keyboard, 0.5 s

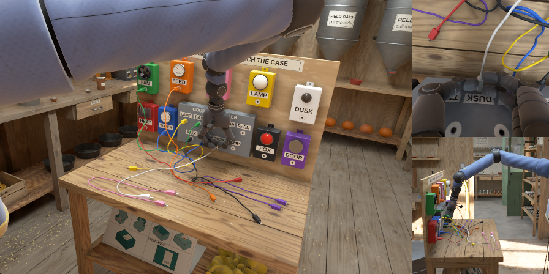R 78 449 1034, 10 96 24, -92 0 38, 4, tips 0 -14 158, 15 12 161, -15 14 162. Base. Camera 542, 3 37 93, 100 -8 0

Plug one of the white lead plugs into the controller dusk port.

> a2 r3 s4 z32 thumb 0 -27 9 index 0 25 6 middle 0 26 6 B 0 0 0.1
